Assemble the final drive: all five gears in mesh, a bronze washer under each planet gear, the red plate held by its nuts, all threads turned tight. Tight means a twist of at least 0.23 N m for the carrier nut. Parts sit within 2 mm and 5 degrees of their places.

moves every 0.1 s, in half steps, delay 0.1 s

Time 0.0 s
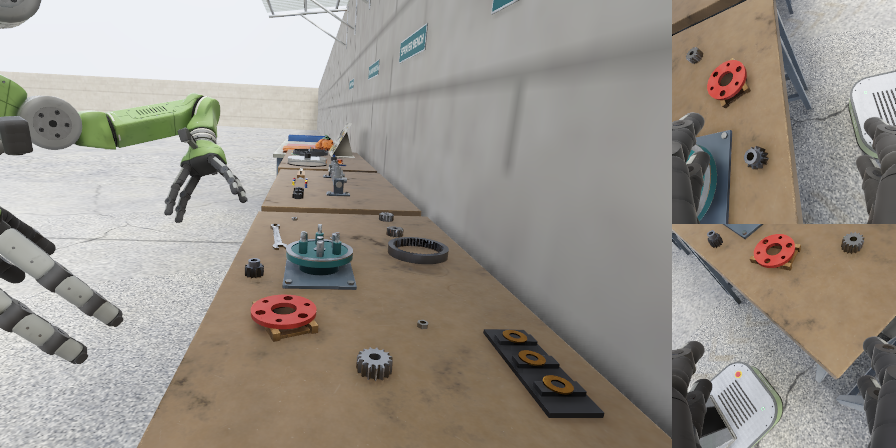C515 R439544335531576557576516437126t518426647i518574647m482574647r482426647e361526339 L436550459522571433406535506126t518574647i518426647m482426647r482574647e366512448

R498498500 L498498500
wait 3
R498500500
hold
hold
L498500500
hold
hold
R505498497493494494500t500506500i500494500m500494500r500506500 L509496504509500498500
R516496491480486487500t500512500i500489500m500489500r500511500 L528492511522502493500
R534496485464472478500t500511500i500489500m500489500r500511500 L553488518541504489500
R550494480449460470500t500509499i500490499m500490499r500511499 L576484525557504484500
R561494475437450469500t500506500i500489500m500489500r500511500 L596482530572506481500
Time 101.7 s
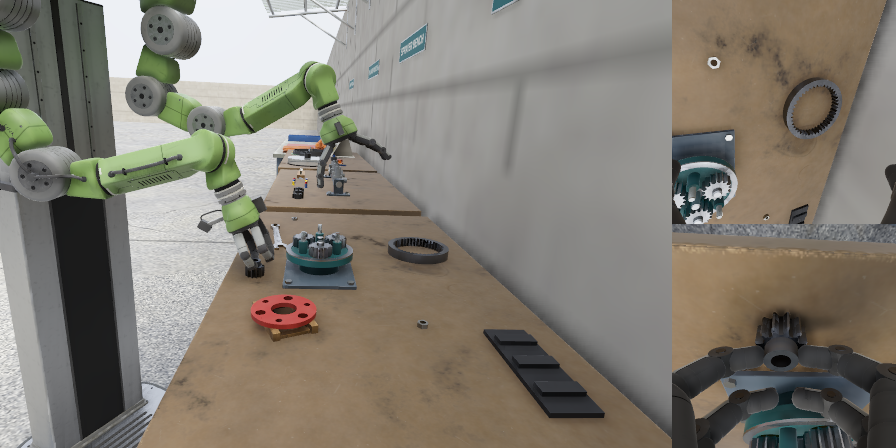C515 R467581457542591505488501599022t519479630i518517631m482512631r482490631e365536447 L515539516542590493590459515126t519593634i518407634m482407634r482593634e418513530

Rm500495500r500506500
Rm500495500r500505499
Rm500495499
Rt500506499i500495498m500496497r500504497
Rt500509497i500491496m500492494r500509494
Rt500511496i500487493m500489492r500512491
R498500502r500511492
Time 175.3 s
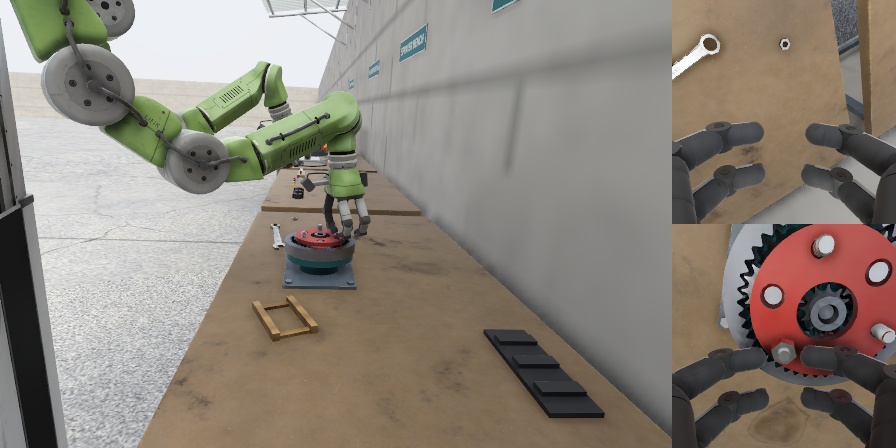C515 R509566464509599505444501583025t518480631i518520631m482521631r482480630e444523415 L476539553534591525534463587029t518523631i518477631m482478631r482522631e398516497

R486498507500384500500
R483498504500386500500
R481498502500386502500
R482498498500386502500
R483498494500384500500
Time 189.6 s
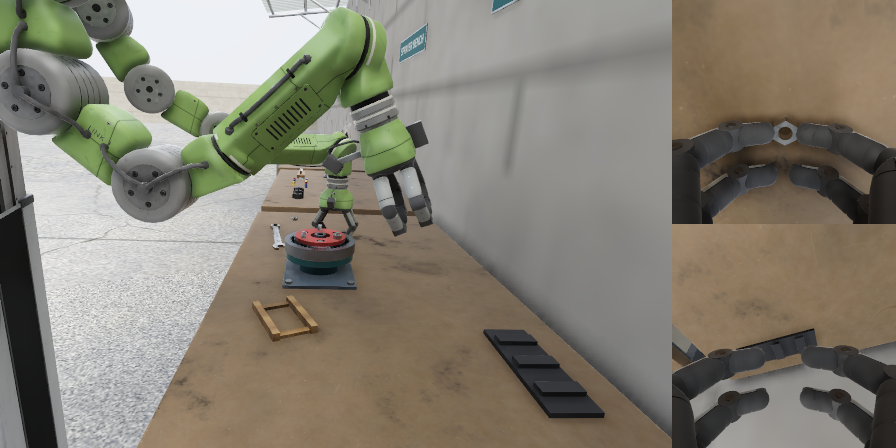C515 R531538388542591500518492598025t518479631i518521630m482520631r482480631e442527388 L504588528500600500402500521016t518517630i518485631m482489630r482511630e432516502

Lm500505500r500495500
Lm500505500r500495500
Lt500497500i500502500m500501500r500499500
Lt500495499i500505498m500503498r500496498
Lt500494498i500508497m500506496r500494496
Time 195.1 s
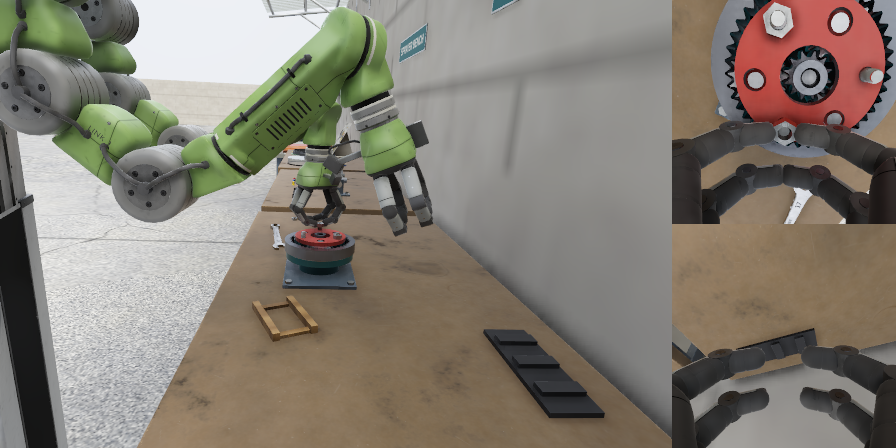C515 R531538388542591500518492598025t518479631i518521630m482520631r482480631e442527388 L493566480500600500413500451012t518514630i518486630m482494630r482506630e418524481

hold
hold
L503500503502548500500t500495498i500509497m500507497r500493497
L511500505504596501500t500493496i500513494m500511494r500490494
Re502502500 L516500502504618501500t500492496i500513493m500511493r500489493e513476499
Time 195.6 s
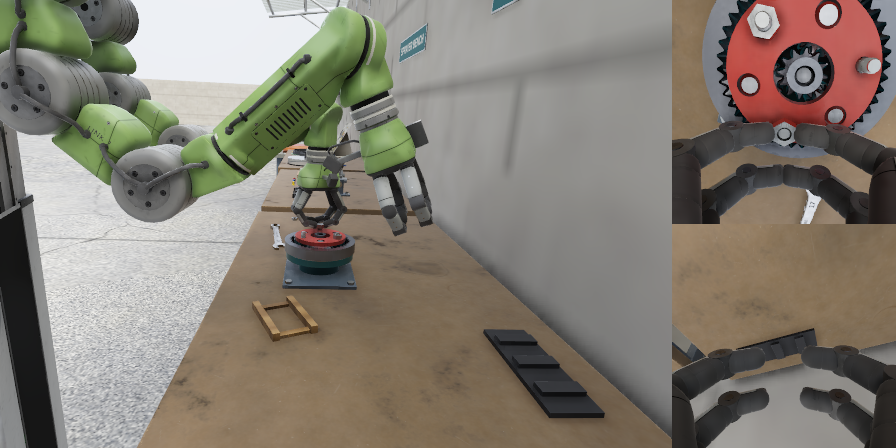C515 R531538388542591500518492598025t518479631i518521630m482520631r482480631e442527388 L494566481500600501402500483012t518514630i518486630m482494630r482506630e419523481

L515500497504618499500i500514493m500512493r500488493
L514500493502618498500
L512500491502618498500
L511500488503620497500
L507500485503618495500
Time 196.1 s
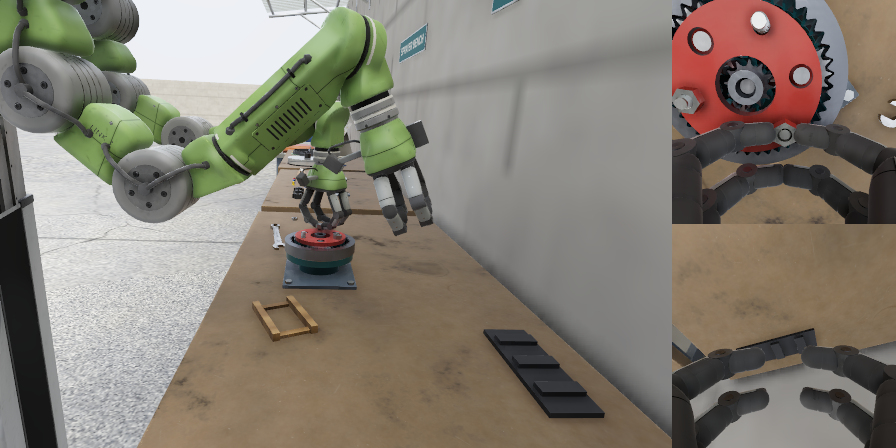C515 R531538388542591500518492598025t518479631i518521630m482520631r482480631e442527388 L499566478504600502448500585011t518514630i518487630m482494630r482506630e421519480

L504500482501618494500
L500500482501618496500
L496500483501618496500
L492500482499618496500
L489500483497620495500
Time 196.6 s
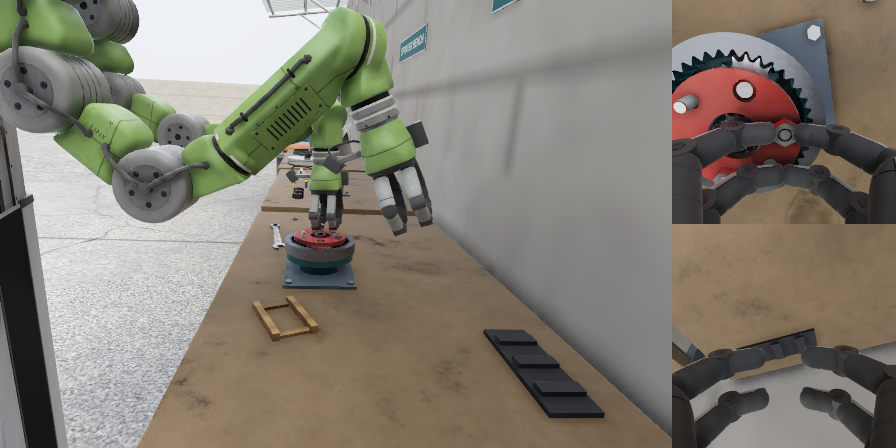C515 R531538388542591500518492598025t518479631i518521630m482520631r482480631e442527388 L499566474507600497540500591011t518514630i518487630m482494630r482506630e419517480

L485500486497620497500
L482500490497618497500
L481500494497618497500
L480500498498618500500
L480500499500618500500
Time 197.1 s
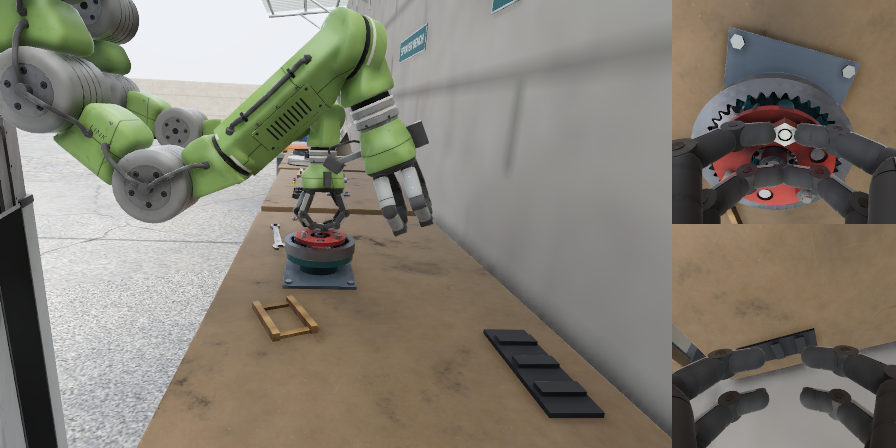C515 R531538388542591500518492598025t518479631i518521630m482520631r482480631e442527388 L495566471499599490600500496011t518514630i518487630m482494630r482506630e418514481

L481500504500618500500
L482500508498618500500
L483500511498618500500
L487500513500618500500
L490500516500620500500
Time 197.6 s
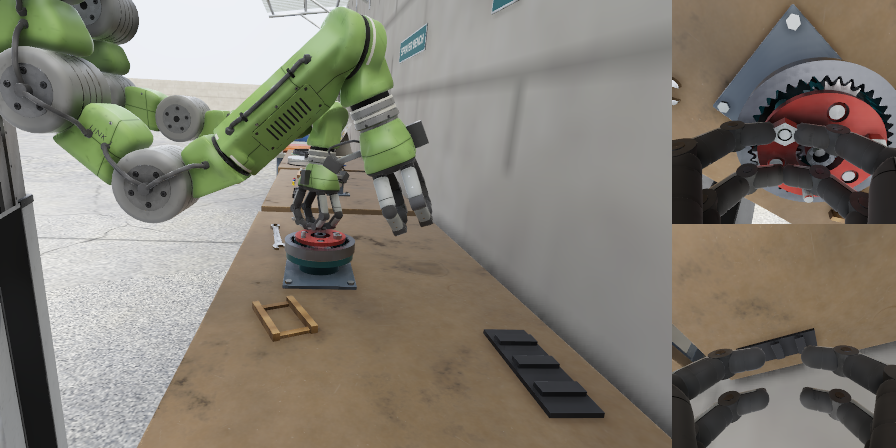C515 R531538388542591500518492598025t518479631i518521630m482520631r482480631e442527388 L491566473491599494553500415011t518514630i518487630m482494630r482506630e419507480

L492500517500620500500t500494497i500510495m500509495r500491495
L496500518500618500500t500498499i500504498m500503498r500497498
L500500516500610500500t500501500i500500501m500499500r500501500
L500500510500570500500t500501500i500499500
L497500503500528500500t500502500i500499500m500498500r500502500
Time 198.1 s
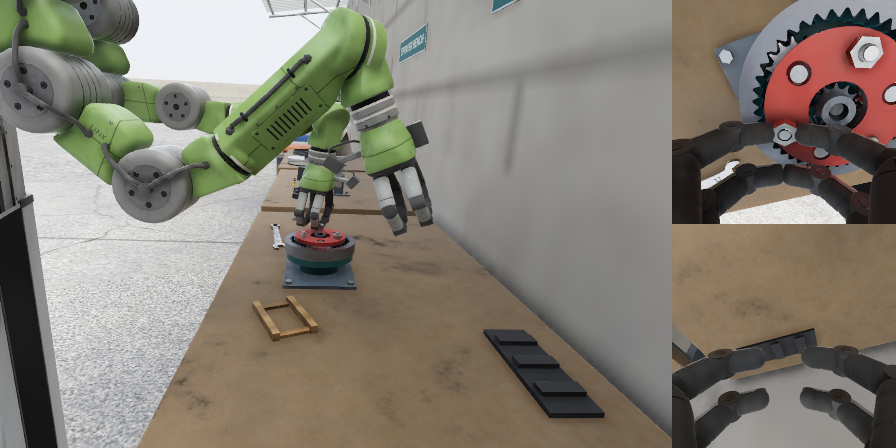C515 R531538388542591500518492598025t518479631i518521630m482520631r482480631e442527388 L490566478490599504463500407014t518515630i518485631m482493631r482507631e419502480

Lt500502500i500498500m500498500r500502500
Lt500506500i500495500m500493500r500507500
Lt500506500i500492499m500488500r500512500
Lt500503500i500494499r500511500
Li500498500
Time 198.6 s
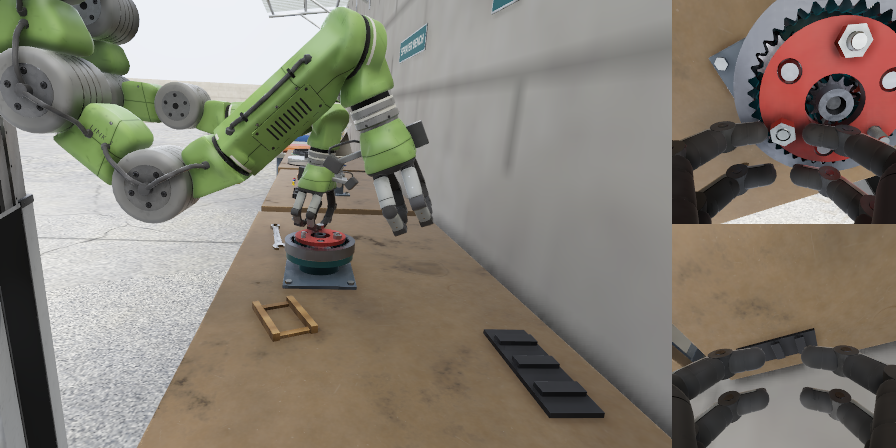C515 R531538388542591500518492598025t518479631i518521630m482520631r482480631e442527388 L490566478490599504460500408028t518521630i518478630m482483630r482517631e419502480

Li500502500
hold
hold
hold
Re502502500 L495496493500450500500e504486501
L495494485500400500500
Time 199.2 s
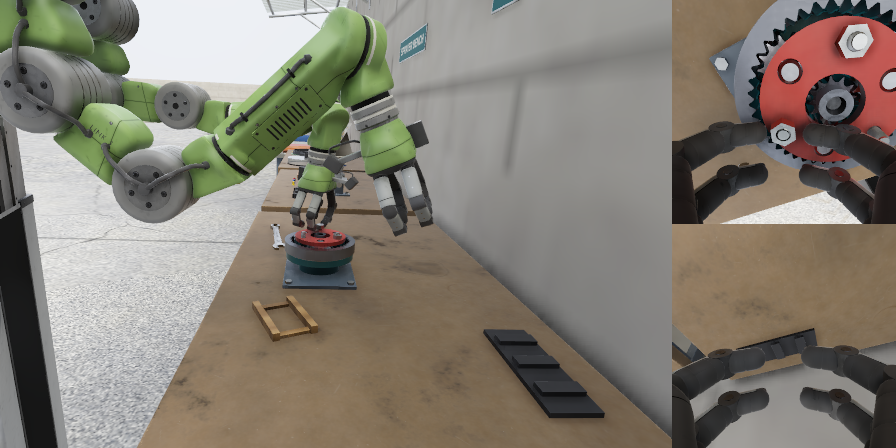C515 R531538388542591500518492598025t518479631i518521630m482520631r482480631e442527388 L490566477490599503472500404025t518521630i518479630m482480631r482520631e419501480

L498494483500380500500
L502498484500378500500
L505498485500378500500
L509498486500378500500
L511498488500378500500
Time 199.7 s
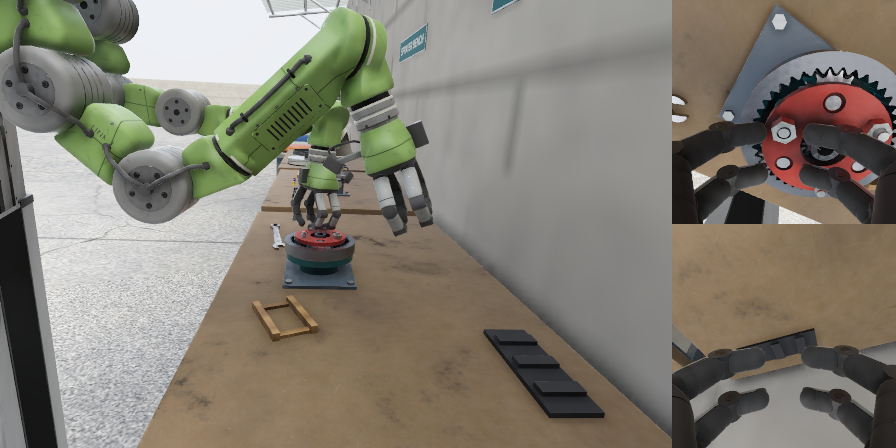C515 R531538388542591500518492598025t518479631i518521630m482520631r482480631e442527388 L492566472493599492574500432025t518521630i518479630m482480631r482520631e419507480

L512498492500378500500
L515498497500378500500
L516500502500378500500
L515498505500378500500
L513498507500378500500
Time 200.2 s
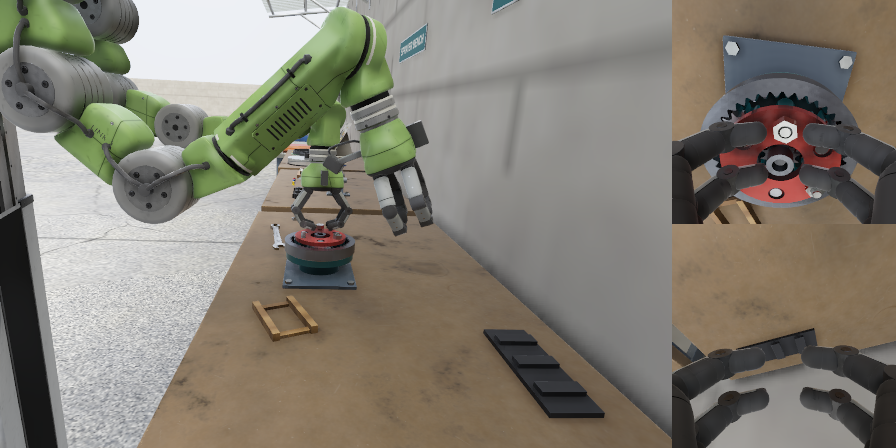C515 R531538388542591500518492598025t518479631i518521630m482520631r482480631e442527388 L496565472504599490593500536025t518521630i518479630m482480631r482520631e418514481

L512498511500378500500
L509500514500378500500
L506498518500378500500
L502498517500378500500
L498498518500378500500
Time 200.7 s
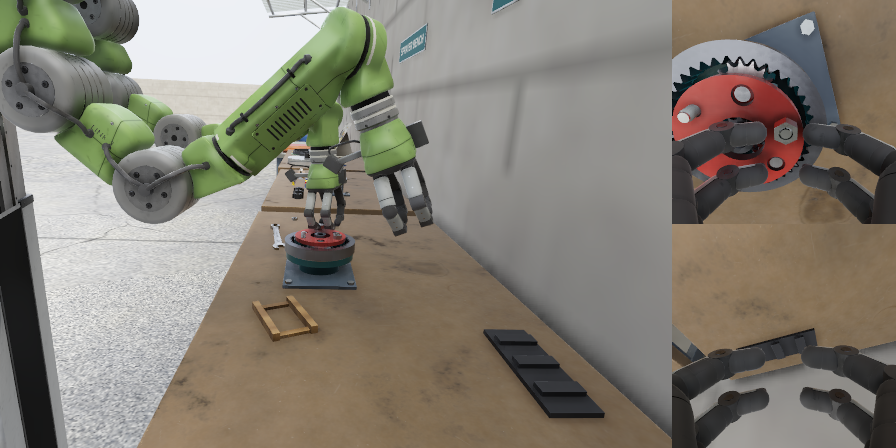C515 R531538388542591500518492598025t518479631i518521630m482520631r482480631e442527388 L499565475510599499509500600025t518521630i518479630m482480631r482520631e417519480

L494498519500378500500
L490498518500380500500
L486500515500380500500
L485498511500378500500
L484500509500378500500t500496500i500502500m500503500r500497500
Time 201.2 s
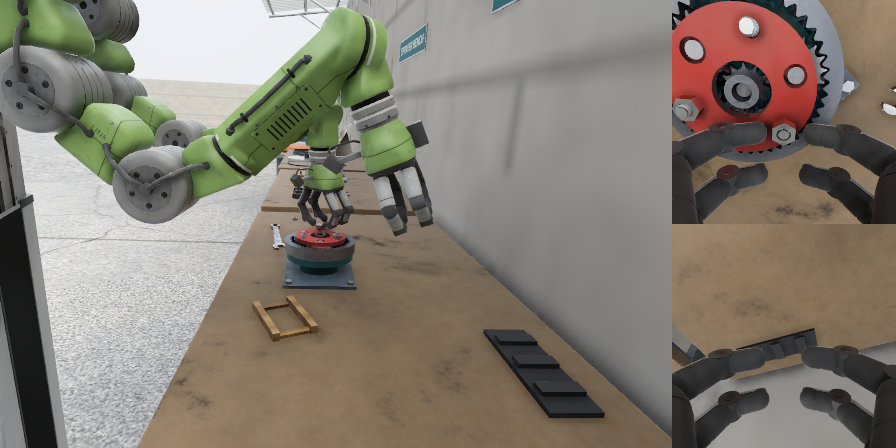C515 R531538388542591500518492598025t518479631i518521630m482520631r482480631e442527388 L497565480505599509409500542025t518521630i518479630m482480631r482520631e418521479

L480500506500378500500t500494500i500505500m500505500r500495500
L481500504500386500500m500505500r500495500
L487500501500428500500t500497500i500505500m500505500r500495500
L494500501500474500500t500498500i500505500m500505500r500495500
Lt500502500i500502500m500501500r500499500
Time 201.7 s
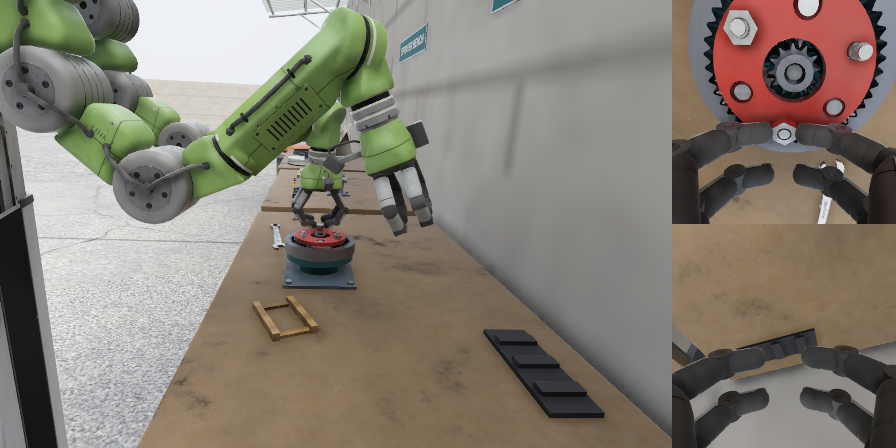C515 R531538388542591500518492598025t518479631i518521630m482520631r482480631e442527388 L494566480498599510402500478014t518515630i518485631m482486631r482514631e420522479

Lt500499499i500504498m500503498r500496498
Lt500496497i500508495m500507495r500493495
Lt500493496i500512493m500510493r500490493
L500498500500526500500m500508496r500492496
L506498499500574500500t500493497i500513494m500507498r500494498
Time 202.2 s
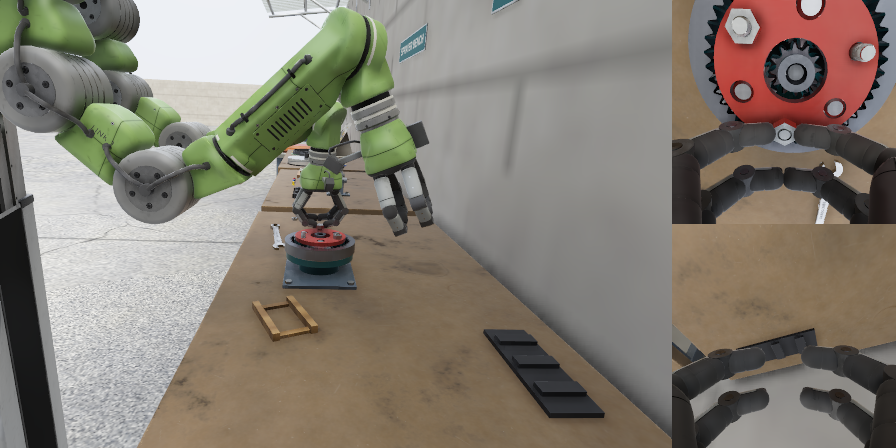C515 R531538388542591500518492598025t518479631i518521630m482520631r482480631e442527388 L494566480499599510401500484012t518514629i518486629m482494626r482507626e420522479

L513498499500610500500
L513498495500622500500t500493497r500494498
L512498491500622500500
L511500488500622500500i500512494m500505497
L507500485500624500500t500494497i500511495m500504498r500496498
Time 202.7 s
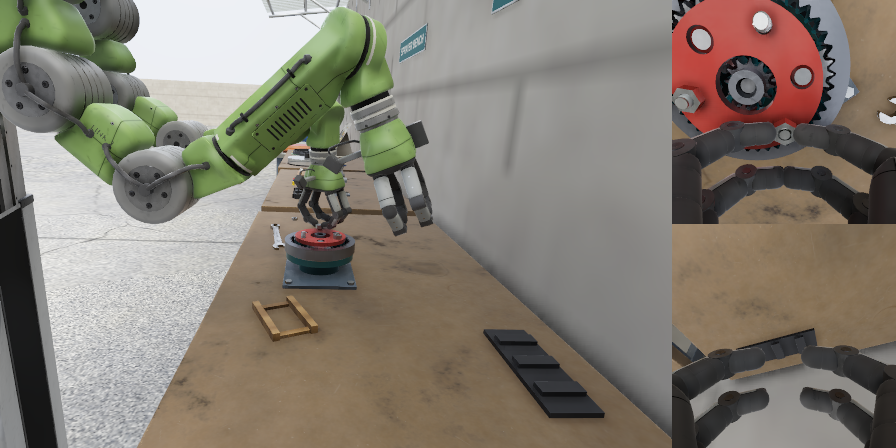C515 R531538388542591500518492598025t518479631i518521630m482520631r482480631e442527388 L498566479508599506438500578011t518514630i518486630m482494628r482506628e418521479

L504500482500624498500i500509496m500503499r500497499
L500500482498622498500t500495498m500502499r500498499
L496500483498622500500t500496498i500507497m500501499r500499499
L492500482500622500500
L489500483500622500500i500506497m500501500
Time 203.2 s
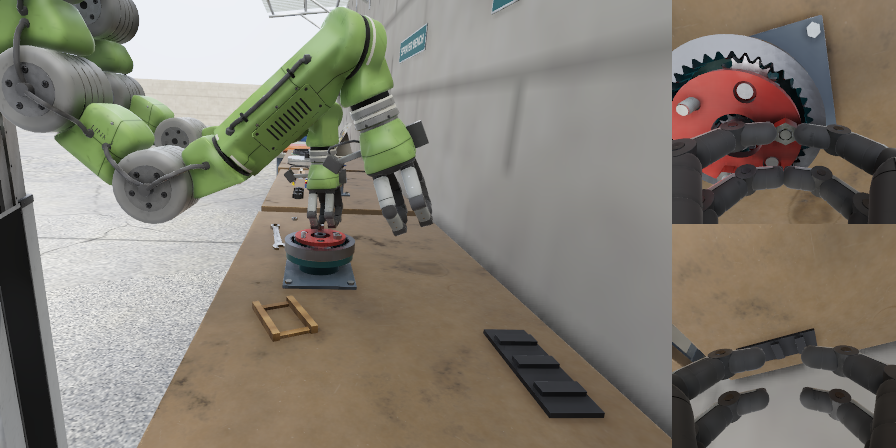C515 R531538388542591500518492598025t518479631i518521630m482520631r482480631e442527388 L499566474509599495543500590012t518515630i518487630m482494628r482507628e417519480

L487500487500622500500i500507497
L482500488500622498500t500494497i500508496m500502499r500498499
L481500492498622498500m500503498r500497499
L480500496498622500500
L480500499500622500500
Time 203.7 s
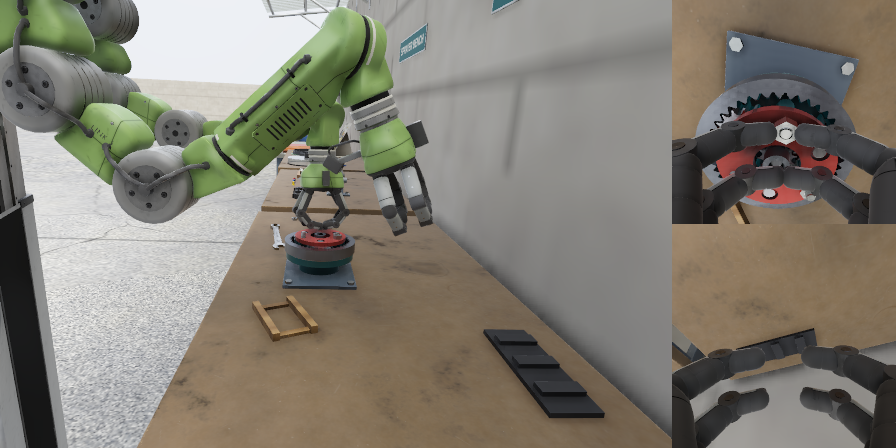C515 R531538388542591500518492598025t518479631i518521630m482520631r482480631e442527388 L494566471499599489600500490012t518515630i518487630m482494628r482506628e418515481

L481500504500622500500
L482500508500622500500
L483500511500622500500
L485500513500622500500
L488500516500622500500
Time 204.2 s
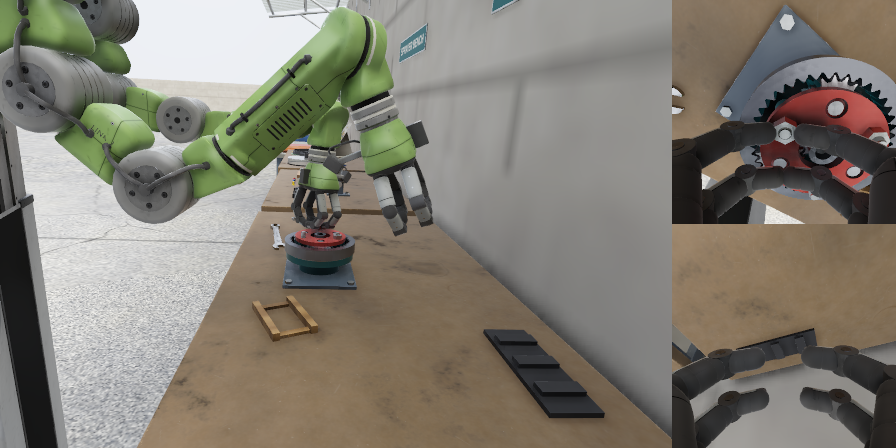C515 R531538388542591500518492598025t518479631i518521630m482520631r482480631e442527388 L491566474491599495545500411012t518514630i518486630m482494628r482506628e419508480

L492500517500622500500t500498499i500505498m500501499r500499499
L496500518500624500500t500501500i500501500m500501500r500499500
L499500514500596500500i500499500m500499500r500501500
L499500506502548498500t500502500i500499500m500498500r500502500
L498500502502514498500t500502500i500499500m500497500r500503500
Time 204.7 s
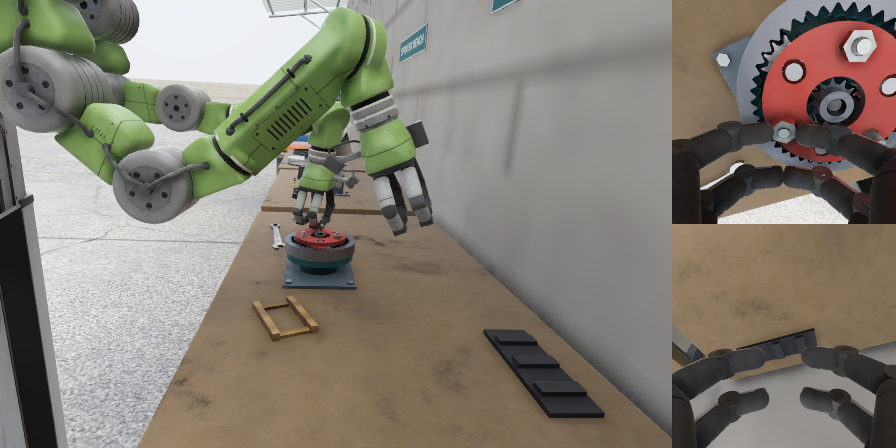C515 R531538388542591500518492598025t518479631i518521630m482520631r482480631e442527388 L490566478490599504461500408016t518515630i518484631m482492628r482508628e419503480

Lt500503500i500498499m500497500r500503500
Lt500505500i500494499m500490501r500510501
Lm500490502r500510502
Lt500502501i500496500r500509502
Li500501500m500495501
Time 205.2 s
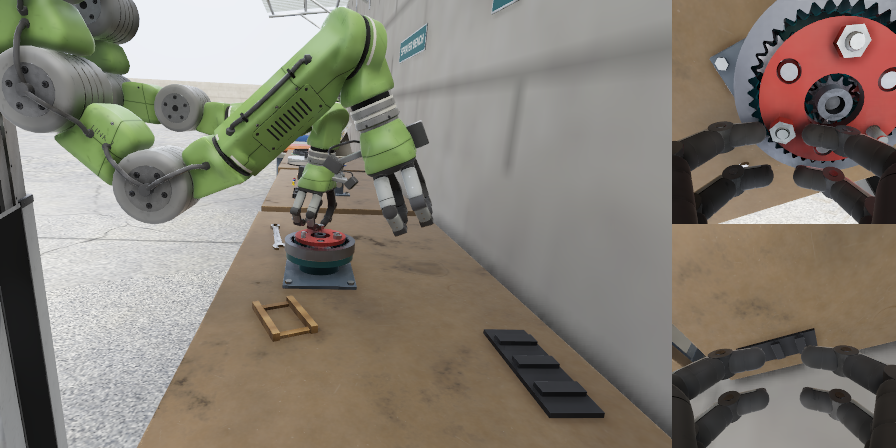C515 R531538388542591500518492598025t518479631i518521630m482520631r482480631e442527388 L490566478490599504460500408027t518521630i518478630m482482630r482518630e419503480

L497496497500474500500
L496496491500430500500
L497496487500398500500m500499501
L500498484498386500500
L502498484500384500500
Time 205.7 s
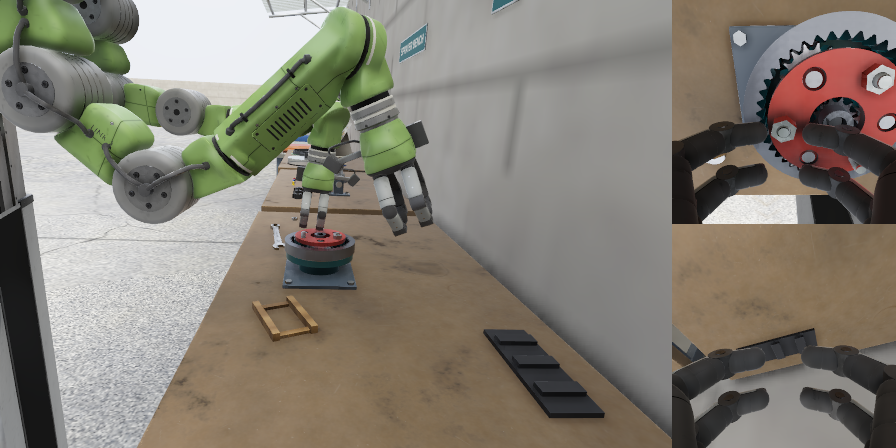C515 R531538388542591500518492598025t518479631i518521630m482520631r482480631e442527388 L490565475490599497523500403025t518521631i518480630m482479631r482520630e419507480

L505498485500384500500
L509498488500384500500
L510500490500384500500
L512498494500386500500
L515498497500386500500
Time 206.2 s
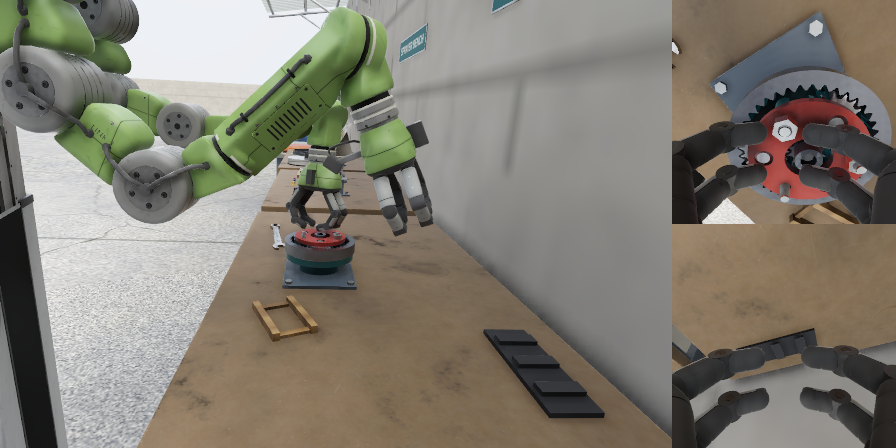C515 R531538388542591500518492598025t518479631i518521630m482520631r482480631e442527388 L493565471497599490596500472025t518521631i518480630m482479631r482520630e419514481

L516498502500384500500
L514500503500384500500
L513500507500384498500
L512498511500384498500
L509498514500384500500
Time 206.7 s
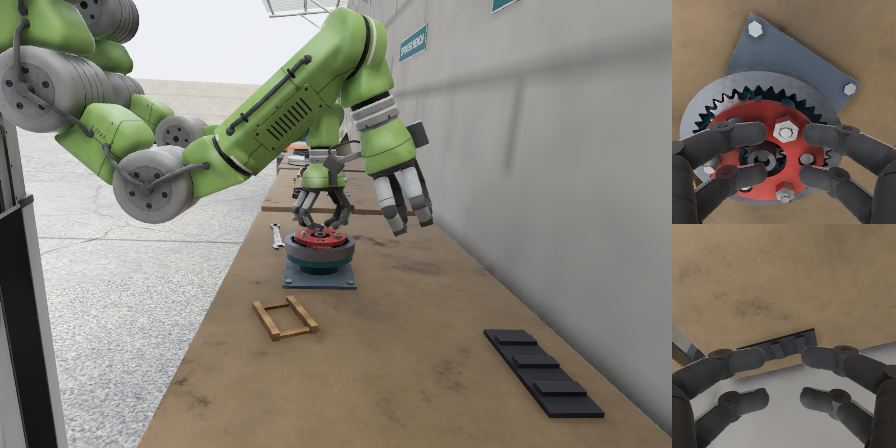C515 R531538388542591500518492598025t518479631i518521630m482520631r482480631e442527388 L498565473508599493572500570025t518521631i518480630m482479631r482520630e418520480

L507498516500384500500
L502498517500384500500
L500498516500386500500
L496500518500384500500
L492500517500384500500
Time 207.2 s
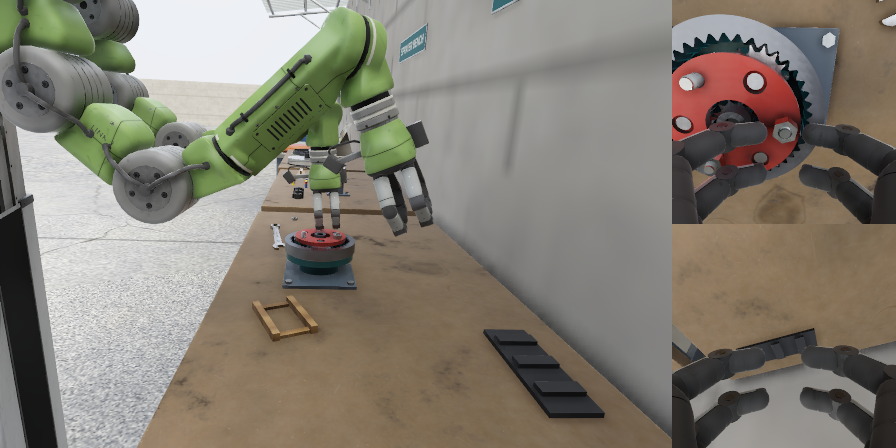C515 R531538388542591500518492598025t518479631i518521630m482520631r482480631e442527388 L499565477510599503474500597025t518521631i518480630m482479631r482520630e418523480

L488498516500386500500
L485498513500384500500
L485498511500384500500
L482502508500386500500
L481500504500386500500t500495500i500504501m500505500r500495501
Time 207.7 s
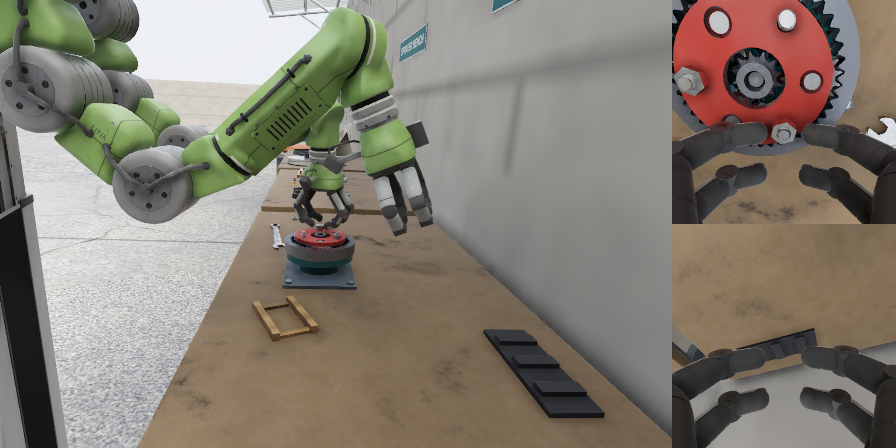C515 R531538388542591500518492598025t518479631i518521630m482520631r482480631e442527388 L496565480503599510403500525025t518521631i518480630m482479631r482520630e420524479

L479500501500384500500
L484500500500410500500t500495500i500505500m500505500r500495500
L492500500500454500500t500497500i500501500m500505500r500494500
Lt500498500m500505500
Lt500497500
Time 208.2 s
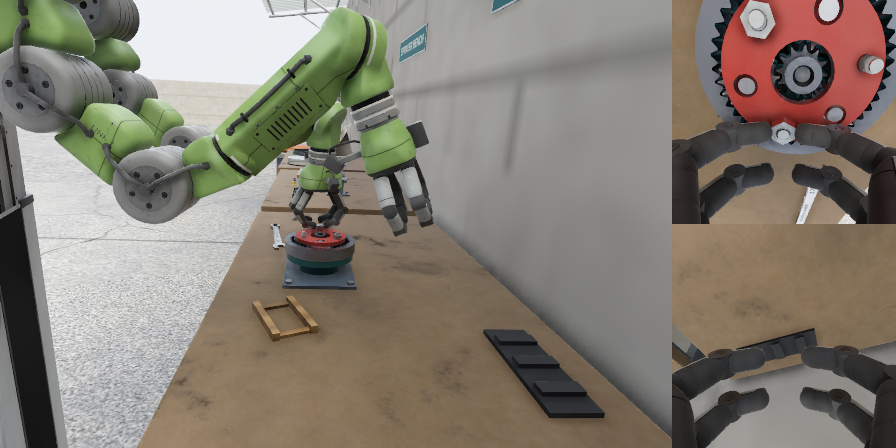C515 R531538388542591500518492598025t518479631i518521630m482520631r482480631e442527388 L493566480496599510407500464015t518515631i518483631m482486631r482513631e421524479

Lt500499498i500505497m500503497r500497497
L502498502500526500500t500497497i500510495m500507495r500493495
L508498502500570500500t500494495i500514493m500510493r500490493
Re502502500 L512498501500602500500i500512494e492492500
L513498499500612500500t500492496i500513494m500507497r500493497
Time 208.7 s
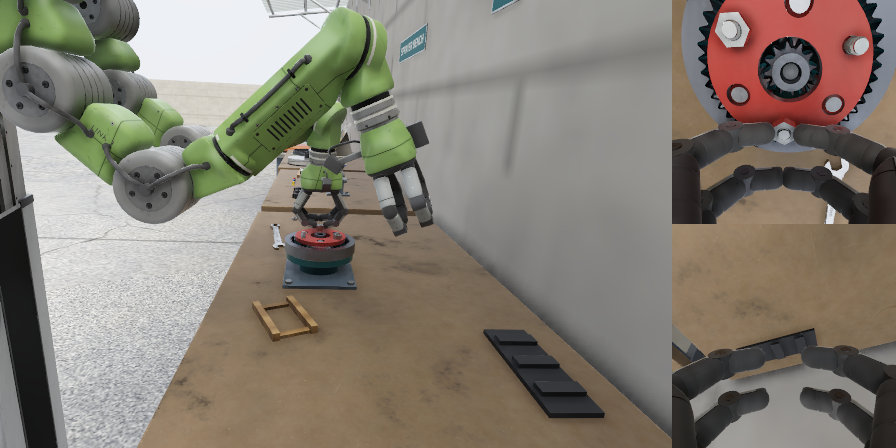C515 R531539388542591500518492598025t518479631i518521630m482520631r482480631e442528388 L495566481500599511400499506012t518514629i518486630m482493626r482506627e420523479

L513498495498614500500
L512498492498614500500
L509500488500614498500m500506497
L507500485500614498500t501494497i500511495m500505498r500495498
L504500484500614500500i500510496m500504499r500496499
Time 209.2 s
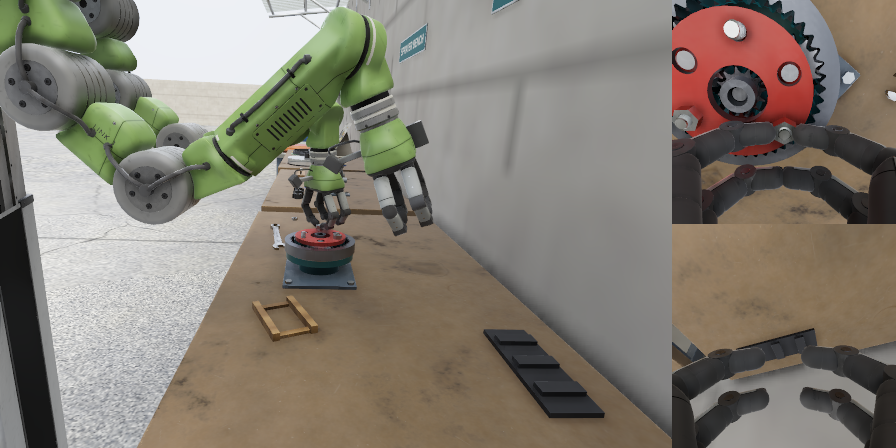C515 R531538388542591500518492598025t518479631i518521630m482520631r482480631e442528388 L499566478510599504464500593011t518514630i518486631m482493628r482506628e418523480

L500500484500614500500t500495498i500509496m500503499r500497499
L496500483500614500500t500496498i500508496m500502499r500498499
L494500482498614500500t500497499i500506498m500501500r500500499
L491500484498614500500t500497499i500505498m500499500r500501500
L487500487500614500500t500497499i500504499m500499501
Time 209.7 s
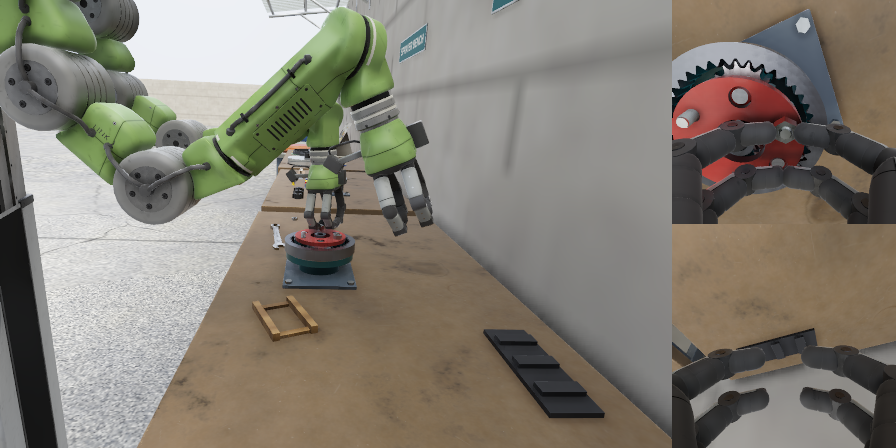C515 R531538388542591500518492598025t518479631i518521630m482520631r482480631e442528388 L499566473509599494554500584012t518514631i518486631m482493628r482507628e418520480

L484500488500612500500i500504498
L481500492500614500500
L480500496498614500500i500505497m500501499r500499500
L480500498498614500500t500496498
L479500501500614498500
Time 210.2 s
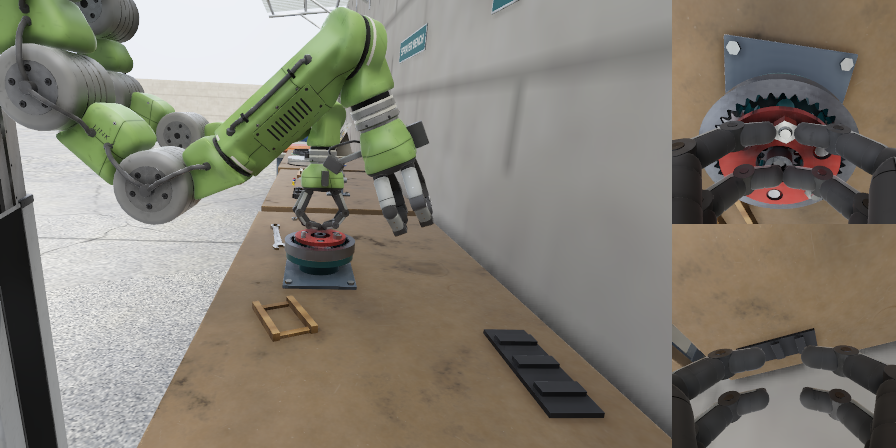C515 R531538388542591500518492598025t518479631i518521630m482520631r482480631e442528388 L495566471499599489600500497012t518515631i518486631m482492629r482507628e419516481

L481500504500614498500i500506497r500498499
L482500508500614500500m500502499
L485500511500614500500t500495498
L487500513500614500500
L491500514500614500500t500496498
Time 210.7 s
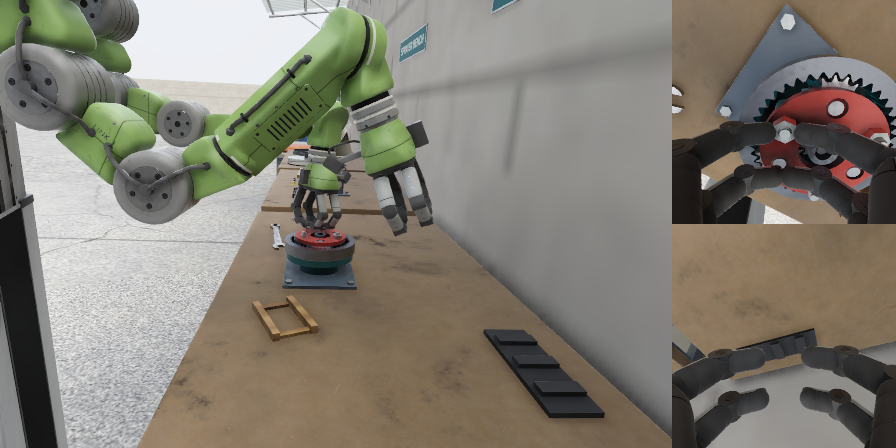C515 R531538388542591500518492598025t518479631i518521630m482520631r482480631e442528388 L490566474490599496538500408012t518514630i518486631m482493628r482506628e419510480

L492500517500614500500t500498499i500504499m500501500r500499500
L496500518500614500500t500501500i500501500m500499500r500499500
Re502502500 L499500514500590500500i500499500r500501500e500472498
L499500506500546500500t500502500m500498500r500502500
L498498502t500502500i500498500m500498500r500503500
